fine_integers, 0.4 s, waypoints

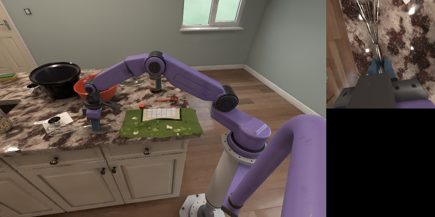R 584 281 25, 14 15 -98, 75 -66 0, 22. Camera 33 472 524, 48 -62 -62, -79 -61 0
58448,28069,2476,-27791,-12539,-2861,2203

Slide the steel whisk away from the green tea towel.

58764,28949,1874,-27750,-12517,-2994,4703
